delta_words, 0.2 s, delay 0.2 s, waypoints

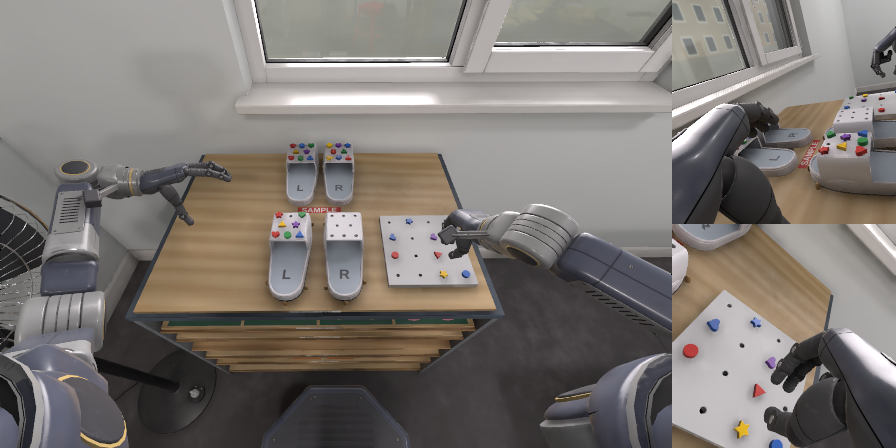R 256 501 327, -1 100 2, 0 -2 100, 22, tips 15 28 124, 24 65 125, 6 65 126, -10 40 66, -22 39 59. L -298 466 434, 65 76 -8, -67 53 -52, 96, tips 15 23 117, 21 -116 118, 4 -117 119, -12 -117 115, -28 -114 95. Base. Head 0 52. Camera 623, 0 79 61, 100 0 0

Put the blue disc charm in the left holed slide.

R right 60 down 37 near 21 tipnear 1 ccw 1 open 1t500500500i500500500m500500500r500500500l500500499 L left 1 tipaway 0 close 1t500500500i500499499m500500500r499500500l500500500 B500500500 E499500
